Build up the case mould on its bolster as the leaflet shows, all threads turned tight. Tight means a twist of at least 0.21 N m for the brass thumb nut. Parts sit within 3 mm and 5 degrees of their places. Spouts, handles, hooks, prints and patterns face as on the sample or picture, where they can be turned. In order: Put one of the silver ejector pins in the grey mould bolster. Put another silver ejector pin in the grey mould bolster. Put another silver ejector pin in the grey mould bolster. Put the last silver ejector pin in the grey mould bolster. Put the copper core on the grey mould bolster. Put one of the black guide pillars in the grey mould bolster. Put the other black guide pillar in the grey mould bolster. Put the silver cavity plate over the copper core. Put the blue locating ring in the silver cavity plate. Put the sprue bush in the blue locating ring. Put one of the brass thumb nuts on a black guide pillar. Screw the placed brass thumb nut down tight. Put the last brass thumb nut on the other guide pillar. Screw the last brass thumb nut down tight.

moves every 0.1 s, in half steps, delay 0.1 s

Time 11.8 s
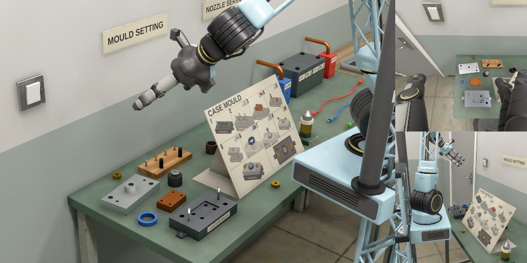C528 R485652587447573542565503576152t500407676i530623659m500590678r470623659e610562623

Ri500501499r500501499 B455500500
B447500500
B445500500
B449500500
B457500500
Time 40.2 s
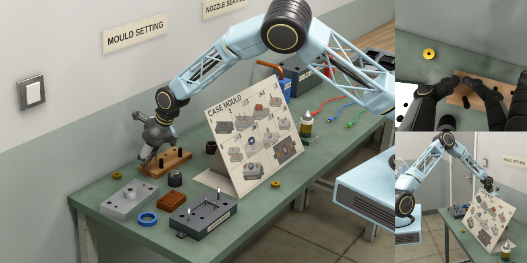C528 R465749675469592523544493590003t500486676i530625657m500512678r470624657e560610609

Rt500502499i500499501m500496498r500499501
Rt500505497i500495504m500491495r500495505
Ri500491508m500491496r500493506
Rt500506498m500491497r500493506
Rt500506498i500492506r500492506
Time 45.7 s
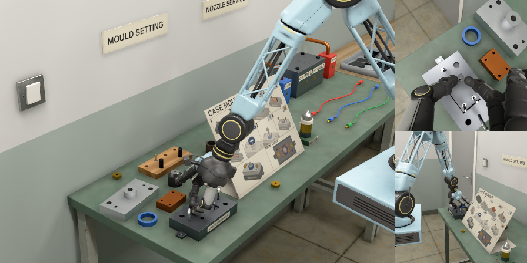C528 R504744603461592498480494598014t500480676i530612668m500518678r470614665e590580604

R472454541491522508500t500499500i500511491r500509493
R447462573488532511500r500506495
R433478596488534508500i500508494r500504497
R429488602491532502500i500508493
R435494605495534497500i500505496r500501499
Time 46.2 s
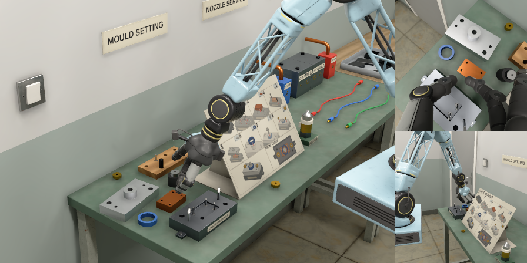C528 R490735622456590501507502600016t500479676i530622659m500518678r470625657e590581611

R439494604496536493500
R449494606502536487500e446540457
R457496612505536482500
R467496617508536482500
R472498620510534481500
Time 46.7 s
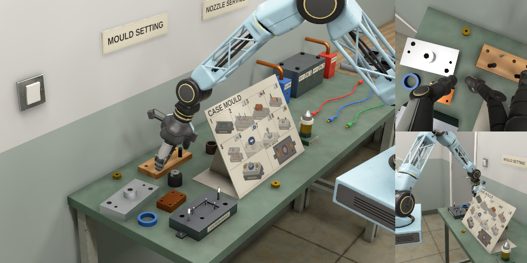C528 R478735652471595515540498592016t500479676i530625657m500518678r470625657e575593601

R478500620509522486500
R483504621506508495500
R490514607
R491524584
R491530550
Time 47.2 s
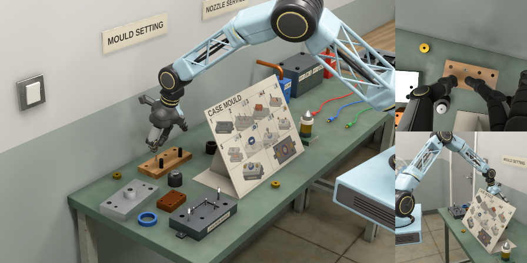C528 R473737682479596521549492587016t500479676i530625657m500518678r470625657e564605611

R496528522
R501516507
hold
hold
hold
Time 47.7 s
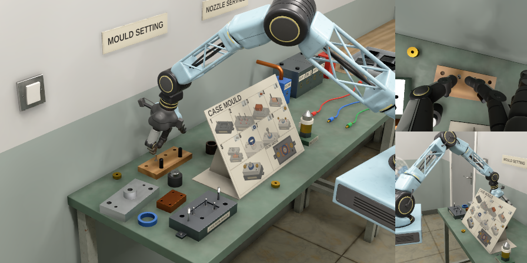C528 R473742685478595521549492587016t500479676i530625657m500518678r470625657e562607614

hold
R500512500
R500522500500502500500
R500526500
R499524498
R500522500
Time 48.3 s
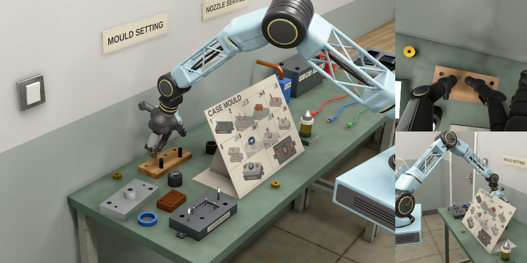C528 R472746685479595521549492587016t500479676i530625657m500518678r470625657e560610614

R500518500
hold
hold
hold
R500500500
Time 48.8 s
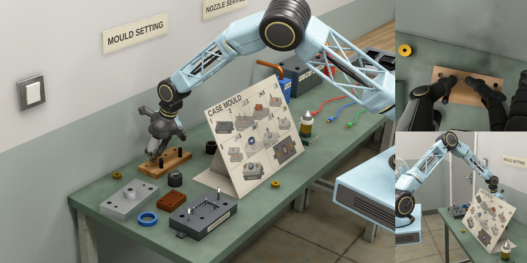C528 R472749684479595521549492587016t500479676i530625657m500518678r470625657e560611615

Rt500502500m500498500
Rt500505500m500495500
Rm500495500
Rt500505500m500495500
Rt500505500m500495500
Rt500505500m500495500
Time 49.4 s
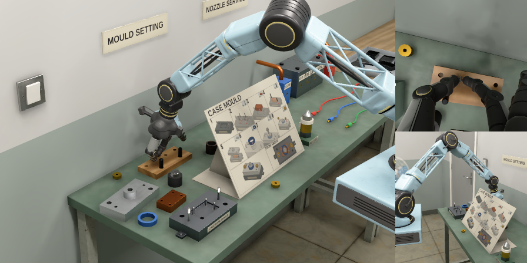C528 R472749684479595521549492587004t500485676i530625657m500512678r470625657e560611615

Rt500501500m500499500
Rt500502498i500498501m500495497r500498502
Rt500505497i500494505m500490495r500493506
Ri500493506
Ri500492506m500492497r500492506
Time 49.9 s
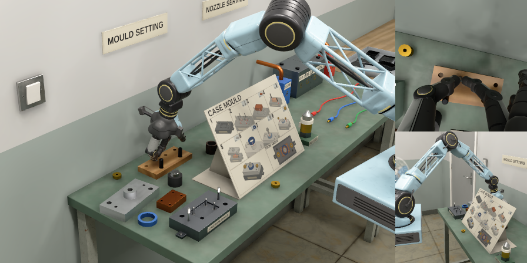C528 R472749684479595521549492587001t500486675i530620661m500511678r470619662e560611615

Ri500492506r500492506
Ri500492506r500492506
Ri500492505r500492505
Ri500492505r500492505
R500498500i500492505r500492505
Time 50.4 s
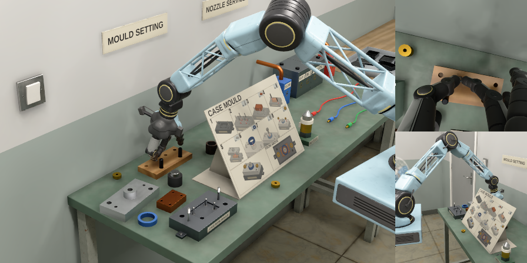C528 R472749684479595521549492587001t500486675i530607670m500511678r470607670e560611615

R500486500i500492505r500492505
R502472499i500492504r500493504
R502460496500494500500
R502454487499488498500
R504448459499478498500i500497501
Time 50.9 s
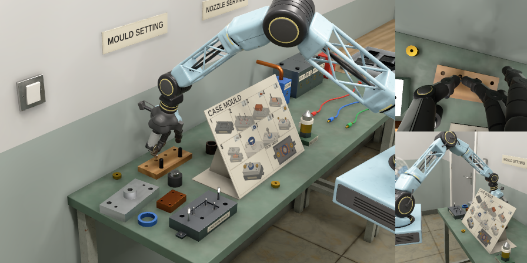C528 R472741683478595520545492589001t500486675i530597675m500511678r470599675e563606614

R505446424499472498500
R506458397499472498500
R507478383499474498500
R511492379499476498500
R521494378499474498500
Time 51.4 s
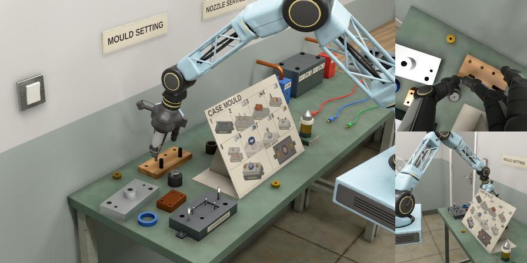C528 R474732656474596513522492597001t500486675i530595676m500511678r470599675e573594605

R539496384499472498500
R554496392498470501500
R570498401498468501500
R581502408500470500500
R581506408500476500500
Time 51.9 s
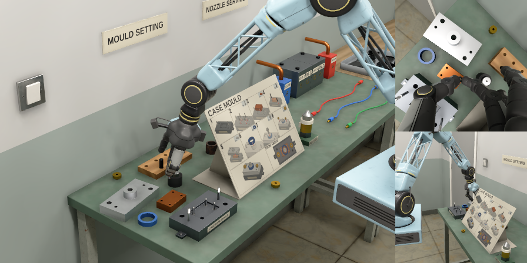C528 R490732627471595506494492600001t500486675i530595676m500511678r470599675e588582600

R577508403498482501500
R570512401
R562518404499496498500
R548528418
R534536441
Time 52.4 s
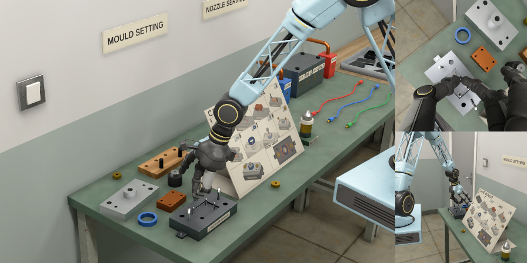C528 R508736602470595503485492599001t500486675i530595676m500511678r470599675e597577590

R521536469
R509530486
R503516497
hold
hold
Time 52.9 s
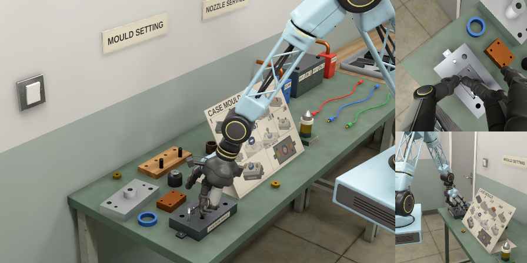C528 R511742597470595503485492599001t500486675i530595676m500511678r470599675e594579588

hold
hold
R498502501
R498506501502500499500
R497508500
R499508498
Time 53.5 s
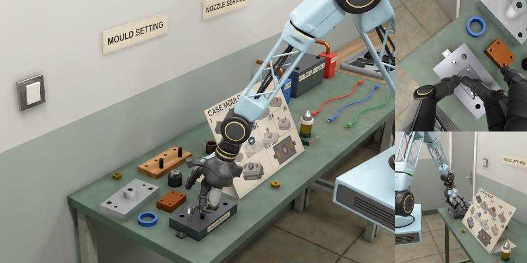C528 R510743597471596503485492599001t500486675i530595676m500511678r470599675e593580588

R501510502
R501510502
R500508500
hold
hold
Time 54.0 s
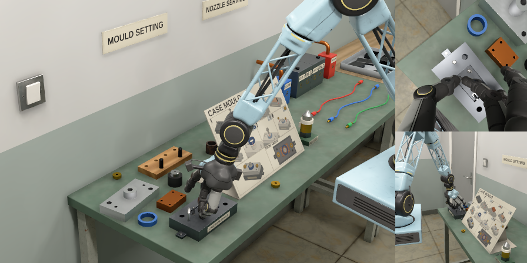C528 R510746597471596503485492599001t500486675i530595676m500511678r470599675e591581588

hold
Rt500503499m500496498
R500502500t500499500m500499500
Rm500501500
Rt500499500
Rt500499500m500501500
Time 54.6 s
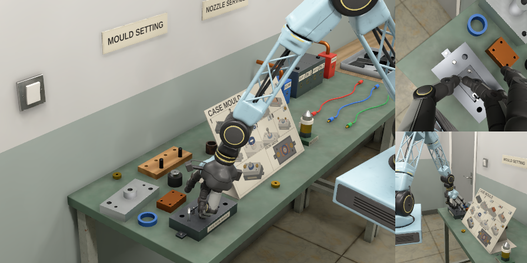C528 R510746597471596503485492599004t500485675i530595676m500512678r470599675e591581588

Rt500498500m500501500
Rt500496500m500503500
Rt500496500
Rt500496500
R500498500t500497500
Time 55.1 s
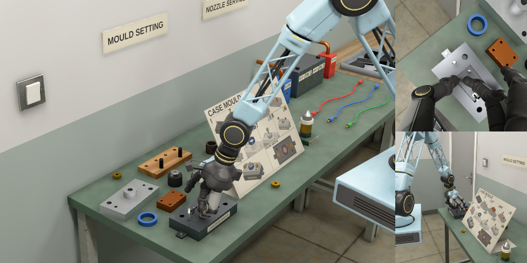C528 R510746597471596503485492599010t500482675i530595676m500515678r470599675e591581588

R500488500
R501476502t500499500i500507497m500501499r500506497
R501474502t500501501i500518490m500501500r500515491
R500482500i500520488r500519487
R500490500i500518488r500517488
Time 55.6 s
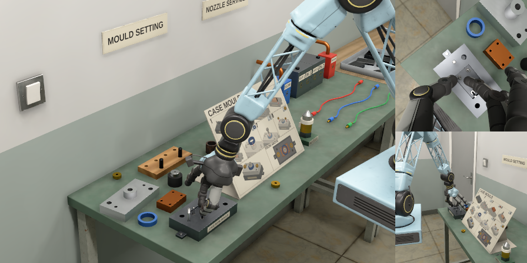C528 R510741597471596503485492599013t500480676i530610668m500516678r470611668e595578587

Ri500513491m500501500r500512491
Ri500509493r500507494
Rr500503497
Rt500499500
Rt500489504i500496503m500511504r500499501
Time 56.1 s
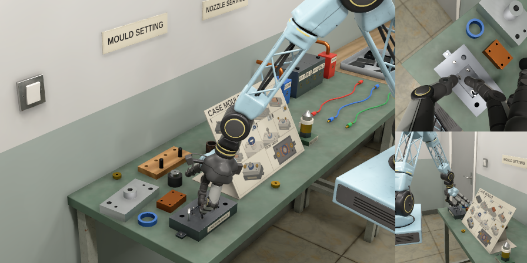C528 R511741597471596503485492599013t500481676i530624658m500517678r470621661e595578587

R500500500t500466508i500485511m500534507r500489508
Rt500447505i500475516m500550504r500482512
Rt500441497i500473515m500560496r500474514
Ri500481510m500543493r500480510
Rt500472493i500490505
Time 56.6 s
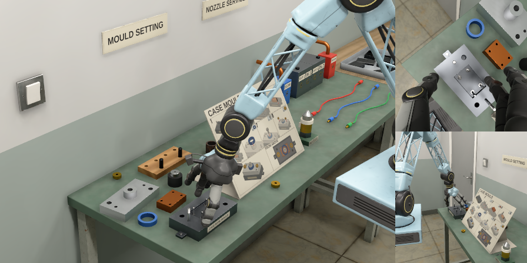C528 R510741597471596503485492599138t500421680i530595676m500582681r470595676e595578587

Rt500486495
hold
R500498500t500499498i500498500m500499499r500497500
R498484501503492497500t500504499i500494500m500495500r500494500
R495472507505482496500t500507500i500492500m500492500r500492500
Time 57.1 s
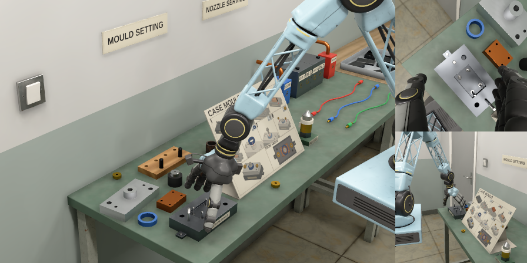C528 R510740598471596504483491598152t500410676i530588678m500587678r470588678e596578587

R480468526508464491500t500509500i500490500m500490500r500491500
R460474548512448487500t500510500i500490500m500490500r500490500
R442488567511446482500t500509500i500490500m500490500r500490500e459522547
R435500575508452482500t500507500i500490500m500490500r500489500e440536550
R434514576504452478500t500506500i500490500m500489500r500489500e428548558
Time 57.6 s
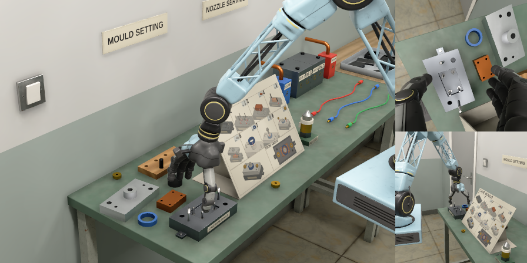C528 R499735610482598502443488581124t500423677i530572678m500571678r470572678e589581597

R435524575503448473500t500506500i500489500m500489500r500489500
R448534562503456476500t500507499i500489500m500489500r500489500
R465542542501470483500t500508499i500489500m500489500r500489500
R482540521499484493500t500509499i500489500m500489500r500489500
R491534511499494498500t500509500i500489500m500488500r500489500
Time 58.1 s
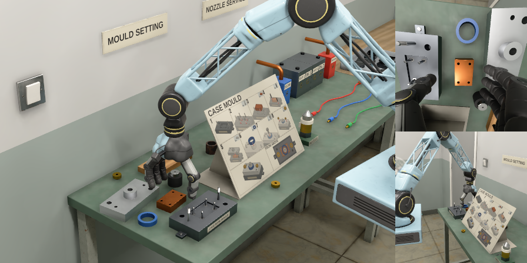C528 R487744624501600500418500557097t500434676i530555678m500554678r470555678e571596609

R498520504t500510500i500489500m500489500r500489500
Rt500510500i500495500m500495500r500495500
Rt500511500i500495500m500496500r500495500
R500500500t500510500
Rt500505500i500499500m500499500r500499500
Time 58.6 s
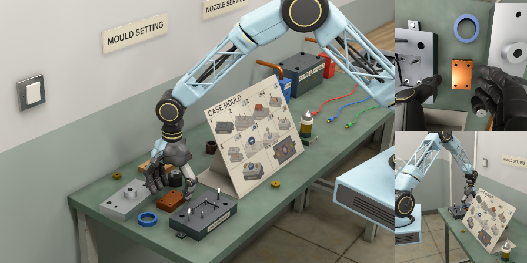C528 R487747625501600500418500557074t500448676i530545678m500544678r470545678e570598610

Rt500512499i500492499m500492499r500492499
Rt500501500i500499500m500499500r500499500
Rt500503500
hold
Rm500502500
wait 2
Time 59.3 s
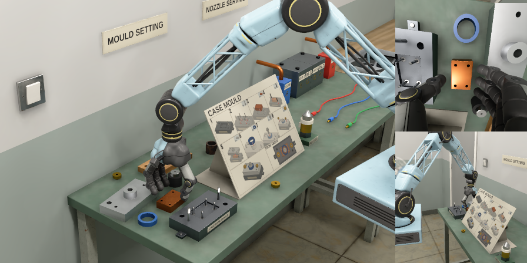C528 R487747625500600500418500557066t500454676i530543678m500543678r470543678e570598610

R500492500500490500500
R500486500500478500500
R501488502500460500500
R501494502500442500500
R501498502500434500500
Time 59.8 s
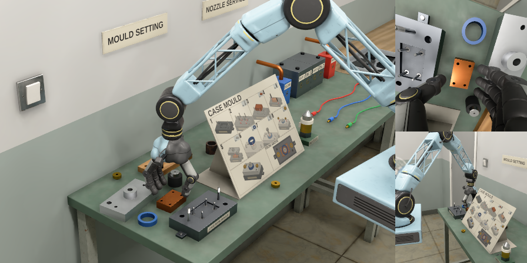C528 R487745625500600500405500530066t500454676i530543678m500543678r470543678e571597614

R500498500500430500500
R500498500500430500500
R501498502500430500500
R501498502500430500500
R500496500500430500500
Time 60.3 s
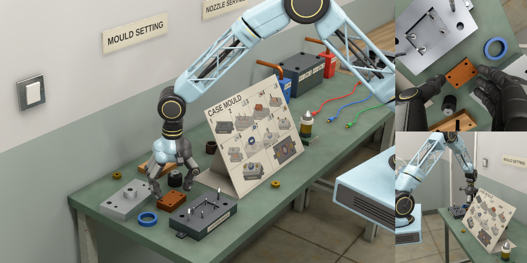C528 R487744625500600500406500465066t500454676i530543678m500544678r470543678e573597623

R500496500500430500500
R501498502500430500500
R501498502500432500500
R503496500500432500500
R502498499500430500500
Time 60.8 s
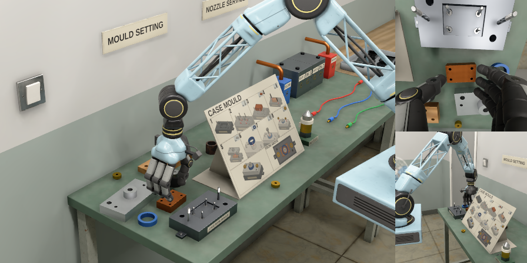C528 R487743625500600500448500415066t500454676i530543678m500544678r470543678e575598632

R500500500499430498500
R500500503499430498500
R501500502500430500500
R502498499500430500500
R500498500500430500500
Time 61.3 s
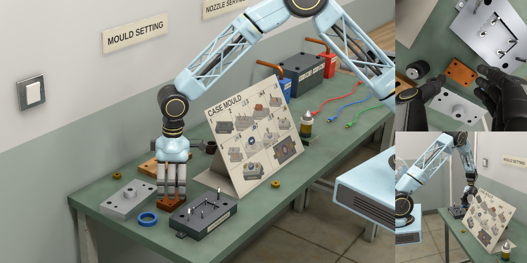C528 R487743625500600500512500401066t500454676i530543678m500544678r470543678e576600641

R500500503500432500500
R501500502500432500500
R500500497500432500500
R500500500500434500500
R501504502500442500500
